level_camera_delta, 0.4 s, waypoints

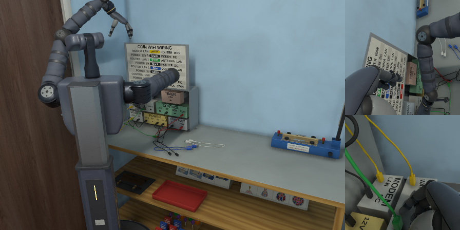R -247 699 2041, 35 71 62, -87 0 49, 15, tips 15 25 124, 15 68 126, 7 43 72, -10 41 64, -22 40 57. L -313 149 1768, -17 97 15, -98 -15 -15, 96, tips 15 12 123, 21 -106 124, 4 -106 125, -13 -107 122, -28 -104 102. Base. Camera 1599, -1 35 94, 100 3 0

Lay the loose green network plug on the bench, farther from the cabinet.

R490480470499514503500t500500500i501500500m500500502r500500503l500500501 L500500500500500500500t500500500i500500500m500500500 B500500500
